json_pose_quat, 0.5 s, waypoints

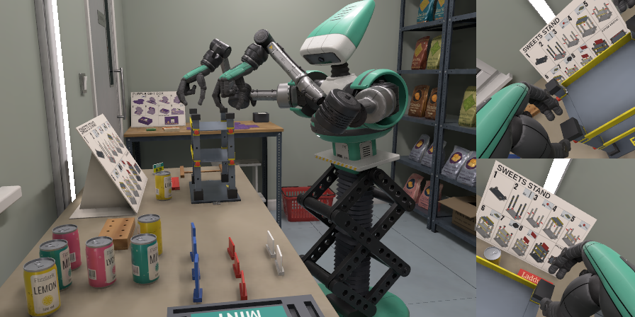R 564 -176 1128, 7 18 -98, 96 -28 2, 36, tips 15 21 124, 24 72 125, 7 72 125, -10 41 65, -21 39 58. L 515 62 1127, 4 1 -100, -97 25 -3, 36, tips 15 -22 124, 24 -73 126, 6 -72 125, -10 -41 65, -22 -39 59. Base. Camera 1006 1285 1229, -38 -90 -20, -92 39 -2
{"right": {"position": [0.564, -0.176, 1.128], "rotation": [0.049, -0.797, -0.597, -0.082], "gripper": 0.036, "thumb": [0.015, 0.021, 0.124], "index": [0.024, 0.072, 0.125], "middle": [0.007, 0.072, 0.125], "ring": [-0.010, 0.041, 0.065], "little": [-0.021, 0.039, 0.058]}, "left": {"position": [0.515, 0.062, 1.127], "rotation": [0.019, -0.614, 0.789, -0.007], "gripper": 0.036, "thumb": [0.015, -0.022, 0.124], "index": [0.024, -0.073, 0.126], "middle": [0.006, -0.072, 0.125], "ring": [-0.010, -0.041, 0.065], "little": [-0.022, -0.039, 0.059]}, "base": [0.000, 0.000, 0.000]}

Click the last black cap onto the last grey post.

{"right": {"rotation": [0.045, -0.797, -0.596, -0.085], "index": [0.024, 0.073, 0.125], "middle": [0.007, 0.073, 0.125], "ring": [-0.010, 0.040, 0.066], "little": [-0.021, 0.040, 0.059]}, "left": {"position": [0.514, 0.057, 1.110], "rotation": [0.007, -0.604, 0.797, 0.003], "gripper": 0.030, "thumb": [0.015, -0.025, 0.125], "index": [0.024, -0.068, 0.126], "middle": [0.006, -0.068, 0.125], "ring": [-0.010, -0.040, 0.066], "little": [-0.021, -0.039, 0.059]}, "base": [0.001, 0.000, 0.000]}
